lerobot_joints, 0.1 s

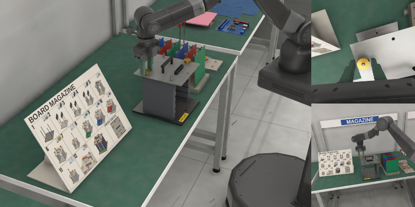R joints -61 58 48 0 74 -122, 446 556 1015, 0 0 -100, 5 -100 0, 37. Torso joints 537. Base. Camera -606 1737 1906, 54 -63 -55, -76 -65 0
{"j1.pos": -60.7, "j2.pos": 58.2, "j3.pos": 47.6, "j4.pos": 0.0, "j5.pos": 74.3, "j6.pos": -122.3, "grip.pos": 34, "t1.pos": 536.9, "forward.pos": 0.0, "left.pos": 0.0, "turn_left.pos": 0.0}

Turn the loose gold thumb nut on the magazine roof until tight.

{"j1.pos": -60.8, "j2.pos": 58.0, "j3.pos": 47.9, "j4.pos": -0.2, "j5.pos": 73.7, "j6.pos": -125.7, "grip.pos": 21, "t1.pos": 536.9, "forward.pos": 0.0, "left.pos": 0.0, "turn_left.pos": 0.0}
